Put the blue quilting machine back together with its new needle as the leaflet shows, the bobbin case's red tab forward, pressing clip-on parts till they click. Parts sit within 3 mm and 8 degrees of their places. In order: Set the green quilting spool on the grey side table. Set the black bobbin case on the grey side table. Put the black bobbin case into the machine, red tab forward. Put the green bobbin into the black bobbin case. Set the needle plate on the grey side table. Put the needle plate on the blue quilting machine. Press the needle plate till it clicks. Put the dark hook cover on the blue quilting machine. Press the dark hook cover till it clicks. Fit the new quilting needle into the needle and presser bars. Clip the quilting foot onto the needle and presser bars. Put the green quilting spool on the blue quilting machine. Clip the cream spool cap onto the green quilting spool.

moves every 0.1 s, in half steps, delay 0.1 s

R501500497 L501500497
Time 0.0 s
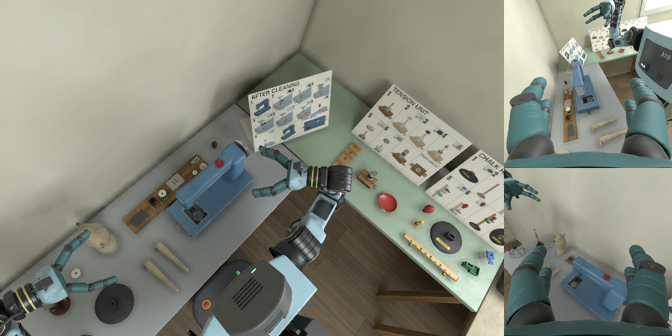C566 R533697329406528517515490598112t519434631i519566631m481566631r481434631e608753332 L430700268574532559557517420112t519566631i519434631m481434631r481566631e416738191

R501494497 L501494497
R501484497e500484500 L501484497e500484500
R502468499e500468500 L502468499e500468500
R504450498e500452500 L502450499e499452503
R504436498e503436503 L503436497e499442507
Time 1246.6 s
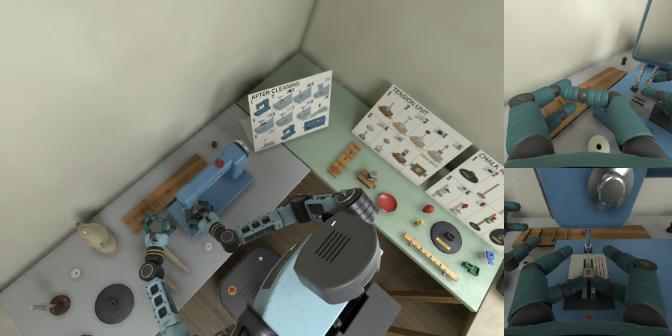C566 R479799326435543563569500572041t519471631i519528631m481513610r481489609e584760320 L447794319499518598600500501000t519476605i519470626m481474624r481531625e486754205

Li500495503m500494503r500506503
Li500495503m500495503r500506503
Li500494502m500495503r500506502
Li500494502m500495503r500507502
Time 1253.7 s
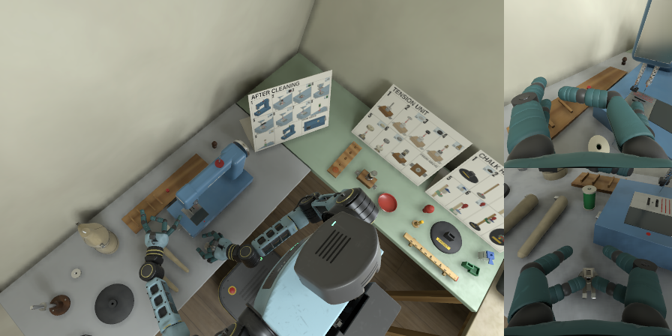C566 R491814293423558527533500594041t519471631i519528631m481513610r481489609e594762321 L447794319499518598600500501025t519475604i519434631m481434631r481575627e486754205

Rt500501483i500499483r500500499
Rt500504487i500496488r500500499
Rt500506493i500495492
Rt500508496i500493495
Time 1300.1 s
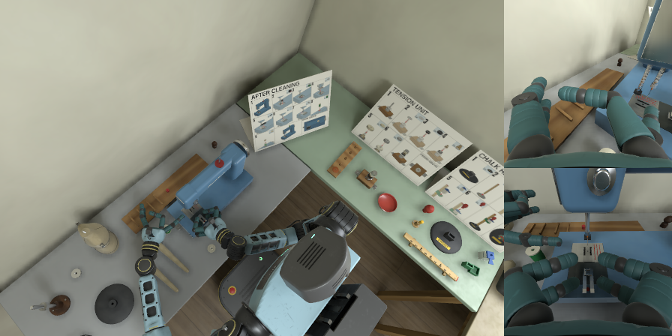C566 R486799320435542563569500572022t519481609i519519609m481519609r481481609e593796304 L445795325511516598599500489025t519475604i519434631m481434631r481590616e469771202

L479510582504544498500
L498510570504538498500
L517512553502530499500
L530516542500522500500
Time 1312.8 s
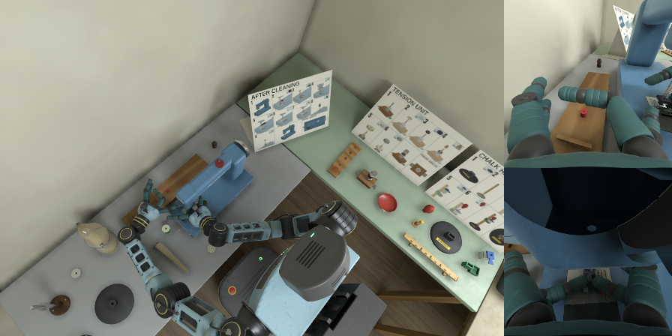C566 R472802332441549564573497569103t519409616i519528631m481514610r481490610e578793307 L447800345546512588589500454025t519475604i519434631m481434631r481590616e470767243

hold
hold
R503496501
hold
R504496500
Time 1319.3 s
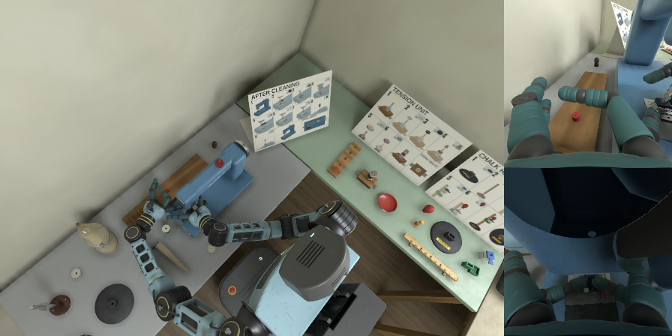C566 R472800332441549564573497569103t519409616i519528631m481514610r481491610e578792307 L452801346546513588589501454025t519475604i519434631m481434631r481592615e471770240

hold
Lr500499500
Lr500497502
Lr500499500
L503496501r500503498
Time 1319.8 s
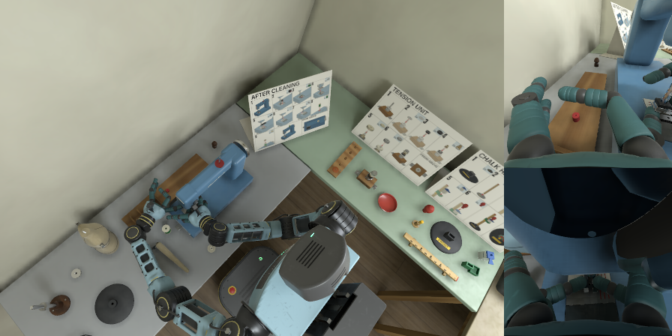C566 R472800332441549564573497569103t519409616i519528631m481514610r481491610e578792307 L452801346546513588589501454025t519475604i519434631m481434631r481591616e471770240

Lr500502500
Lr500498502
Lr500499502
Lr500497502
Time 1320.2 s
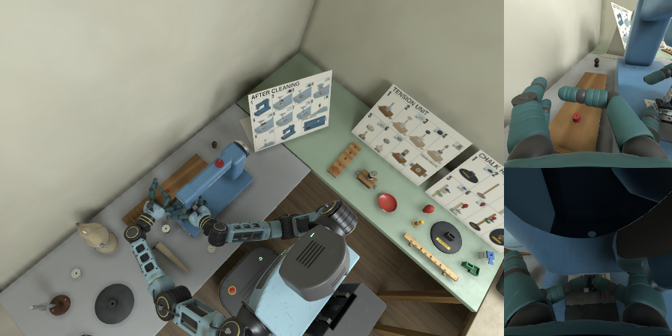C566 R472800332441549564573497569103t519409616i519528631m481514610r481491610e578792307 L452801347546513588589501454025t519475604i519434631m481434631r481591616e471770240

Lr500497503
hold
Lr500497502
Lr500502498
R502498499 L502494499r500504496
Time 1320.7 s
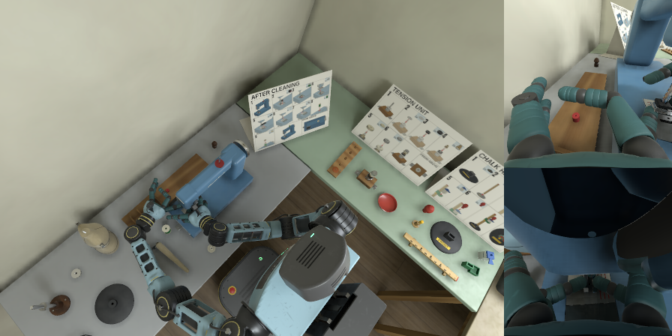C566 R472800332441549564573497569103t519409616i519528631m481514610r481491610e578792307 L452801347546513588589501454025t519475604i519434631m481434631r481591616e471770240

hold
hold
R503498501 L504494498r500503497
hold
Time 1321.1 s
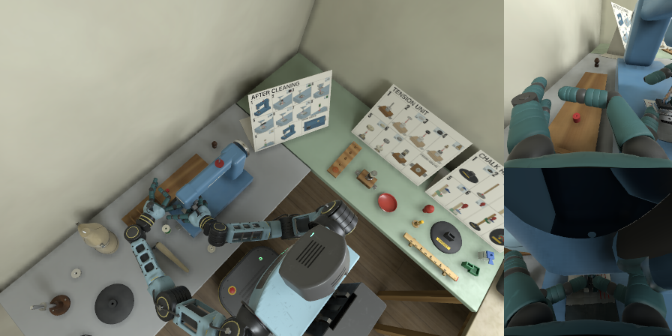C566 R472800332441549564573497569103t519409616i519528631m481514610r481491610e578792307 L452801347546513588589501454025t519475604i519434631m481434631r481592615e471770240

Lr500502498
hold
Lr500501499
hold
Lr500501499
Lr500500499
hold
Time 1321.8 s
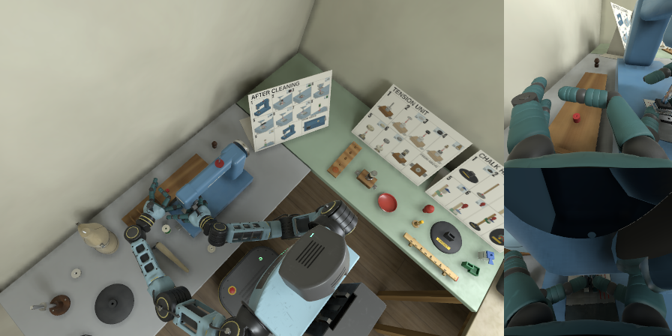C566 R472800332441549564573497569103t519409616i519528631m481514610r481491610e578792307 L452801347546513588589502454025t519475604i519434631m481434631r481591616e471770240

Lr500499500
Lr500499501
Lr500501499
L502494499r500504497
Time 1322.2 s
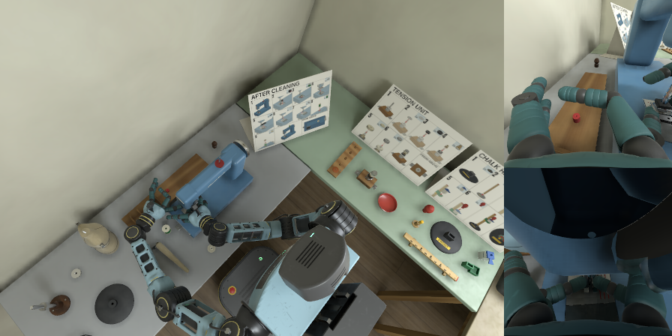C566 R472800332441549564573497569103t519409616i519528631m481514610r481491610e578792307 L452801347546513588589501454025t519475604i519434631m481434631r481591616e471770240

L502492499r500503498
Lr500501500
L504492498
Lr500499501
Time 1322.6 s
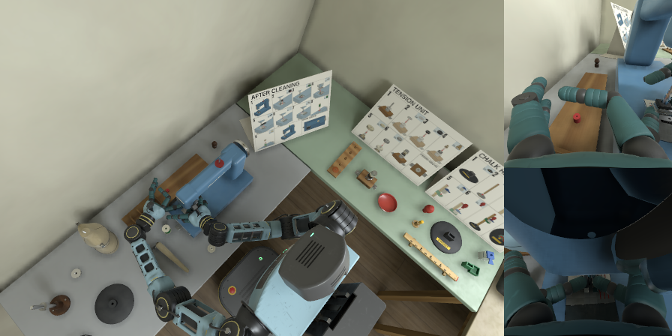C566 R472800332441549564573497569103t519409616i519528631m481514610r481491610e578792307 L452801347546513588589502454025t519475604i519434631m481434631r481592616e471770239

Lr500500499
Lr500503497
Lr500502498
Lr500498501
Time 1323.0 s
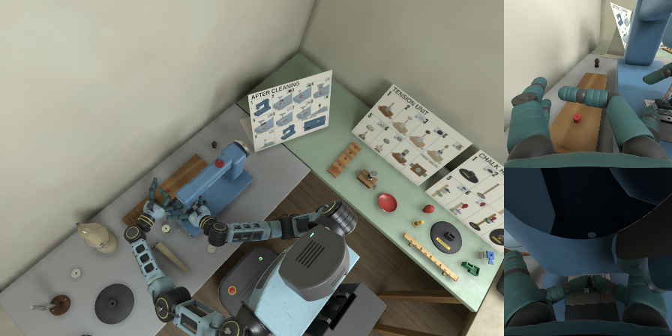C566 R472800332441549564573497569103t519409616i519528631m481514610r481491610e578792307 L452800347546513588589503454025t519475604i519434631m481434631r481591616e471770239

Lr500499501
Lr500498501
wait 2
Lr500499500
Lr500502498
Lr500503498
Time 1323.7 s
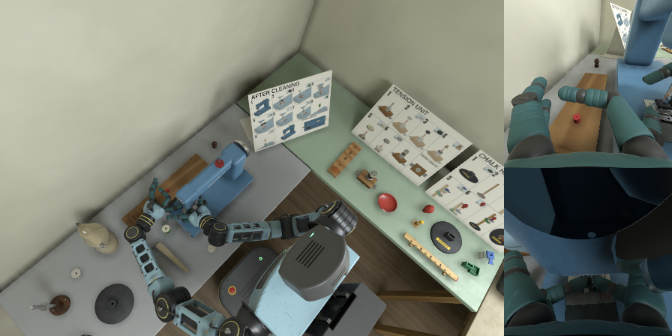C566 R472800332441549564573497569103t519409616i519528631m481514610r481491610e578792307 L452800347546513588589503454025t519475604i519434631m481434631r481590616e471770239

L503492501496500495500r500500501
R502498499 Lr500497503
L504490498r500497503
hold
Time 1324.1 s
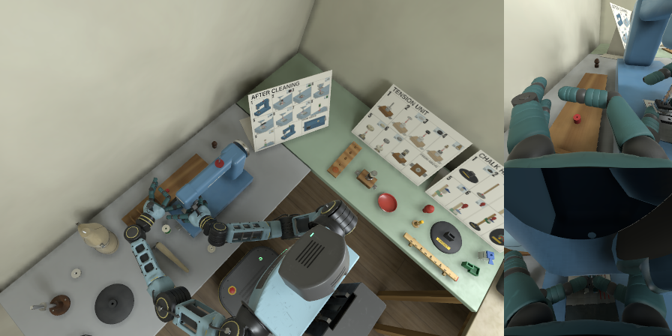C566 R472800332441549564573497569103t519409616i519528631m481514610r481491609e578792307 L452800347546513588588503453025t519475604i519434631m481434631r481591616e471770239

Lr500496503
Lr500496503
Lr500499501
Lr500499501
Lr500499500
Lr500501498
Lr500500499
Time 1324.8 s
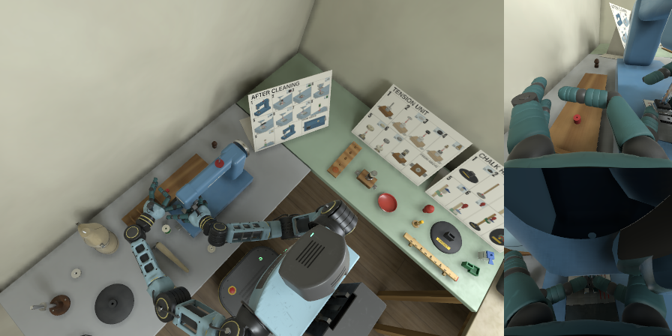C566 R472800332441549564573497569103t519409616i519528631m481514610r481491609e578792307 L452800347546513588588504453025t519475604i519434631m481434631r481591616e471770239

Lr500498501
Lr500501500
Lr500502498
Lr500502499
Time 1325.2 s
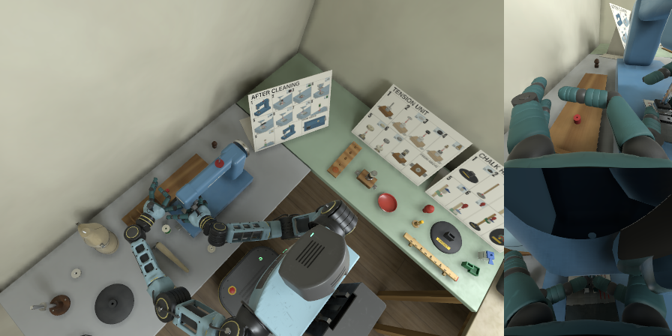C566 R472800332441549564573497569103t519409616i519528631m481514610r481491609e578792307 L452800347546513588588504454025t519475604i519434631m481434631r481591616e471770239

hold
L504492498r500501500
hold
Lr500499500
Lr500503497
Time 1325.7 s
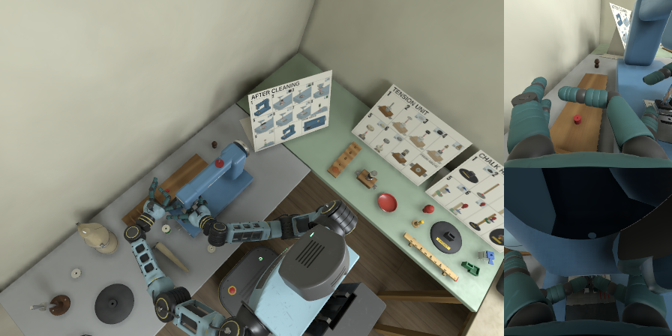C566 R472800332441549564573497569103t519409616i519528631m481514610r481491609e578792307 L452800347546513588588504454025t519475604i519434631m481434631r481591616e471770239

Lr500502498
Lr500499500
hold
hold
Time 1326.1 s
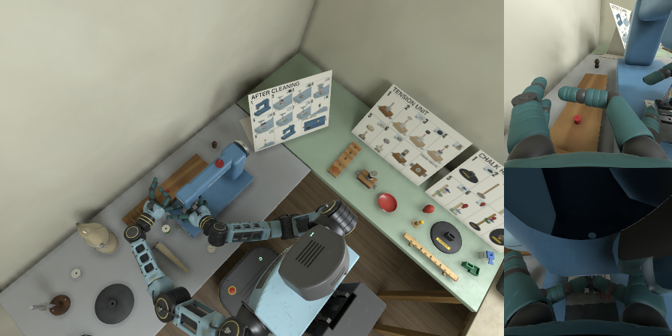C566 R472800332441549564573497569103t519409616i519528631m481514610r481491609e578792307 L452800347546512588588504453025t519475604i519434631m481434631r481591616e471770239

hold
L502498499r500502499
L502502499r500505496
L502506499r500502499
R503502501 L500508500r500503498
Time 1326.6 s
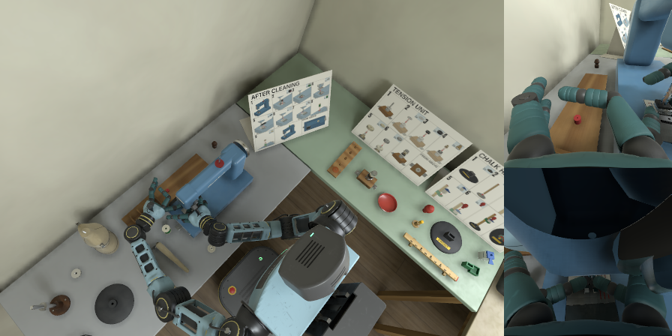C566 R472800332441549564573497569103t519409616i519528631m481514610r481491609e578792307 L452800347546512588588504453025t519475604i519434631m481434631r481591616e471770239

L494508500r500501499
R503504501 L487504501
L489502500r500498501
L494500500
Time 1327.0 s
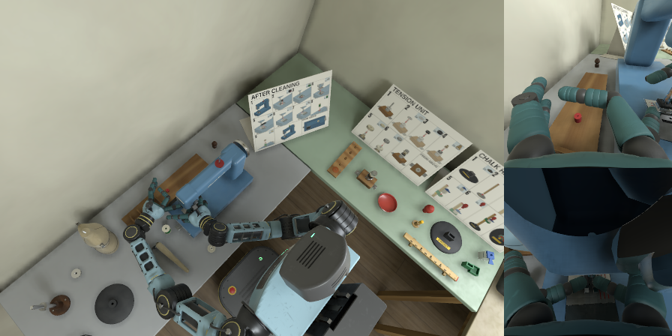C566 R472800332441549564573497569103t519409616i519528631m481514610r481491609e578792307 L450801347546513588589500454025t519475604i519434631m481434631r481592615e471768243

Lr500497502
R502504499 Lr500499501
hold
Lr500501500
hold
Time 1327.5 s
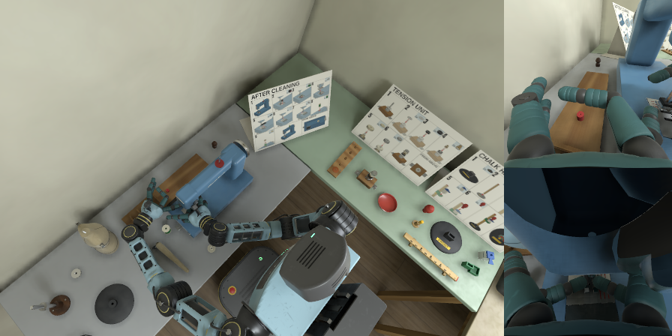C566 R472800332441549564573497569103t519409616i519528631m481514610r481491609e578792307 L450801347546513588589500453025t519475604i519434631m481434631r481590617e471768244

hold
hold
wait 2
R503502501 L496496495r500500499
R503500501 L490494491
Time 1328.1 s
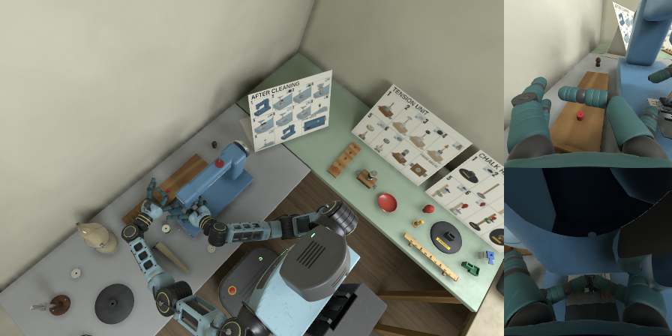C566 R472800332441549564573497569103t519409616i519528631m481514610r481491609e578792307 L450801347546513588589500454025t519475604i519434631m481434631r481591617e471768244

L486490486
L488486486
hold
hold
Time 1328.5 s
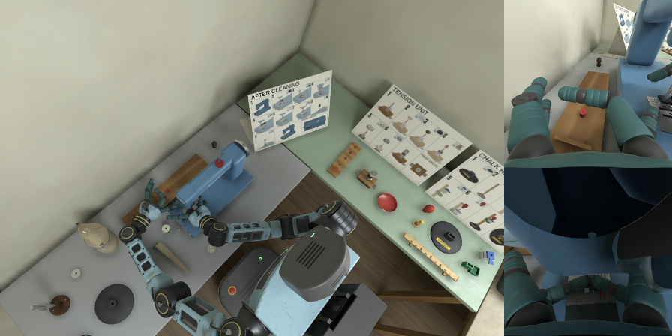C566 R472800332441549564573497569103t519409616i519528631m481514610r481491609e578792307 L447800345546513588589500454025t519475604i519434631m481434631r481591616e470768242

L501496497
hold
L502498499
hold
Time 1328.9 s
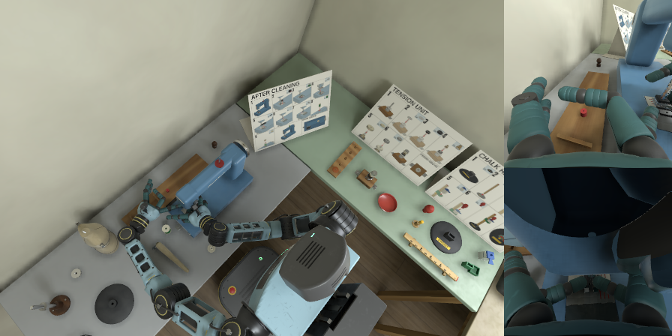C566 R472800332441549564573497569103t519409616i519528631m481514610r481491609e578792307 L447799345546513588589500454025t519475604i519434631m481434631r481591616e470767242

Rt500529514i500504486m500499499r500501500
Rt500537515i500500482
Ri500499483
Rt500518503i500497488
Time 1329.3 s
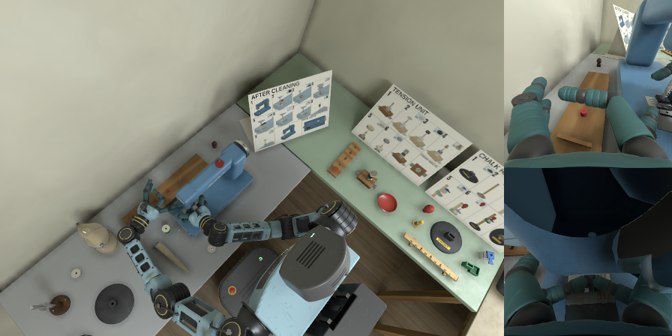C566 R472800332441549564573497569076t519437630i519529619m481515610r481491609e578792307 L447799345546513588589500454025t519475604i519434631m481434631r481591616e470767242

Rt500513501i500494493
Rt500512498
Rt500511493i500498498
Rt500512486i500498499
